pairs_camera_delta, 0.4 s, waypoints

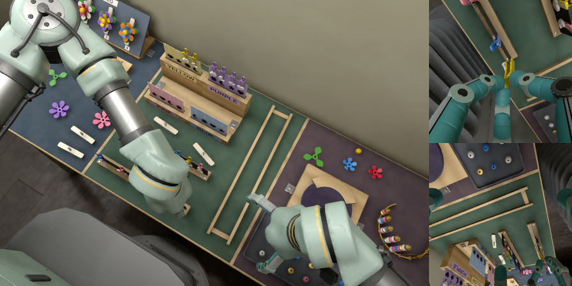R 120 174 685, -14 22 97, -98 9 -16, 135, tips 0 -76 146, 65 37 147, -65 38 146. L -94 128 763, -3 35 94, 50 -81 32, 4, tips 0 20 145, 3 0 146, -6 -1 145. Base. Camera 897, 3 -36 -93

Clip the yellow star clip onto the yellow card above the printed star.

R: position x=+0 y=-1 z=+0 grip=+1 thumb thumb_x=+0 thumb_y=+0 thumb_z=+0 index index_x=+0 index_y=+0 index_z=+0 middle middle_x=+0 middle_y=+0 middle_z=+0 | L: position x=-13 y=-152 z=-2 rotation rx=-0.1 ry=-0.1 rz=+0.1 grip=+23 thumb thumb_x=+0 thumb_y=-23 thumb_z=-13 index index_x=-32 index_y=+17 index_z=-31 middle middle_x=+30 middle_y=+15 middle_z=-27 | base forward=+0 left=+0 turn_left=+0.0
